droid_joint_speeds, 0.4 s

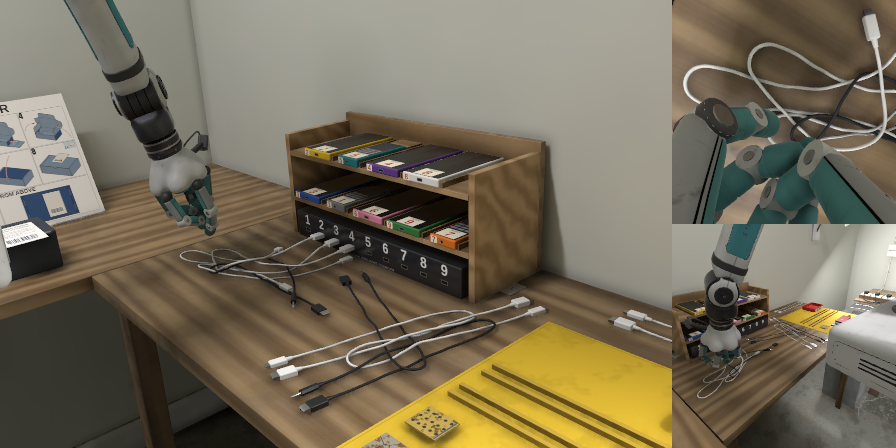R joints -39 34 118 146 -17 -2, 479 293 74, 28 2 -96, -28 -96 -10, 18, tips 0 -19 146, -21 7 91, 10 15 146, 13 4 115, 10 -7 116. Torso joints 722. Base. Camera 159 -779 459, 45 82 -34, 86 -50 -7

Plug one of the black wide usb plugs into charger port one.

[0.11, -0.02, 0.04, -0.15, -0.10, 0.55, 0.87, 0.000, -0.013, -0.022, 0.289, -0.094, 0.064, 0.010, 0.014, -0.018, -0.036, 0.049, 0.042, -0.293, -0.093, 0.036, 0.000, 0.000, 0.000, 0.000]
